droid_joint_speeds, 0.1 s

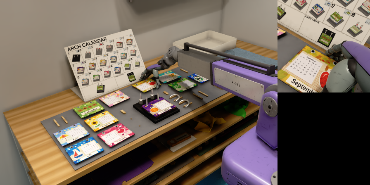R joints 18 79 281 40 -54 -34, 867 -139 21, -1 36 -93, 100 9 3, 93, tips 15 -16 119, 21 109 116, 4 110 120, -13 111 117, -28 106 95. Torso joints 687. Base. Camera -208 730 785, 69 -51 -51, -62 -78 -6

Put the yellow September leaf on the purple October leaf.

[0.00, 0.00, 0.000, 0.00, 0.00, 0.00, 0.00, -0.001, 0.034, 0.004, 0.000, -0.032, 0.015, 0.000, -0.037, 0.004, 0.000, -0.029, 0.005, 0.000, -0.025, 0.011, 0.000, 0.000, 0.000, 0.00]
